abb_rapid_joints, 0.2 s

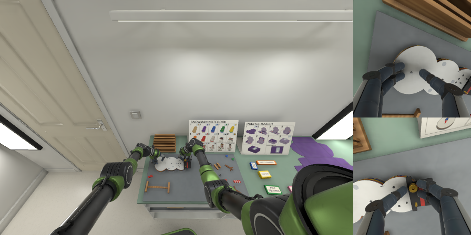R joints 4 19 60 39 -73 94, 592 -193 913, 0 -2 -100, -31 -95 2, 19, tips 0 -18 146, 12 18 146, -12 17 146. L joints -10 44 11 61 -62 67, 628 14 909, 1 -21 -98, 2 -98 21, 29, tips 0 23 145, 12 -23 146, -12 -22 147. Torso joints 837. Base. Camera 115 -19 1849, 72 -16 -68, -21 -98 0
T_ROB_R: MoveAbsJ [4.0,19.4,60.1,39.3,-72.6,94.3], vmax, fine, tool0;
T_ROB_R: g_MoveTo 18.9;
T_ROB_R: Set_thumb [0.0,-18.5,145.9];
T_ROB_R: Set_index [11.5,17.6,146.1];
T_ROB_R: Set_middle [-11.5,17.4,146.2];
T_ROB_L: MoveAbsJ [-9.6,44.4,11.2,61.3,-61.9,66.5], vmax, fine, tool0;
T_ROB_L: g_MoveTo 28.6;
T_ROB_L: Set_thumb [0.0,23.1,145.1];
T_ROB_L: Set_index [11.5,-23.3,146.5];
T_ROB_L: Set_middle [-11.5,-21.9,146.8];
Set_torso [837.5];
Set_base [0.0,0.0,0.0];

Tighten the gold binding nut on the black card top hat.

T_ROB_R: MoveAbsJ [3.7,30.8,41.9,34.7,-93.0,58.6], vmax, fine, tool0;
T_ROB_R: g_MoveTo 19.0;
T_ROB_R: Set_thumb [0.0,-18.2,145.9];
T_ROB_R: Set_index [11.5,17.5,146.2];
T_ROB_R: Set_middle [-11.5,17.5,146.2];
T_ROB_L: MoveAbsJ [-9.5,43.7,12.1,61.3,-62.1,66.6], vmax, fine, tool0;
T_ROB_L: g_MoveTo 31.8;
T_ROB_L: Set_thumb [0.0,23.3,145.0];
T_ROB_L: Set_index [11.5,-24.3,147.5];
T_ROB_L: Set_middle [-11.5,-26.9,148.1];
